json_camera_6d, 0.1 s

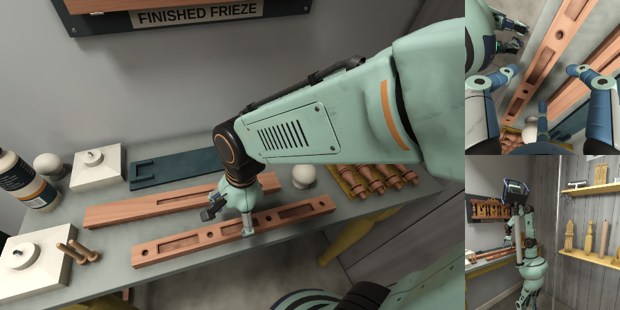R 16 140 533, 0 66 75, -27 -72 64, 86, tips 0 -51 147, 44 26 147, -44 26 147. Base. Head -17 49. Camera 560, 0 -66 -75
{"arm": {"position": [0.016, 0.140, 0.533], "rotation": [-0.962, 0.202, -0.183, -0.272, -0.721, 0.637], "gripper": 0.086, "thumb": [0.000, -0.051, 0.147], "index": [0.044, 0.026, 0.147], "middle": [-0.044, 0.026, 0.147]}, "base": [0.000, 0.000, 0.000], "head": [-0.290, 0.853]}

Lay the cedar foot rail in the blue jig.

{"arm": {"position": [0.020, 0.157, 0.552], "rotation": [-0.962, 0.201, -0.183, -0.272, -0.724, 0.634], "gripper": 0.087, "thumb": [0.000, -0.052, 0.147], "index": [0.044, 0.026, 0.147], "middle": [-0.044, 0.026, 0.147]}, "base": [0.000, 0.000, 0.000], "head": [-0.290, 0.853]}
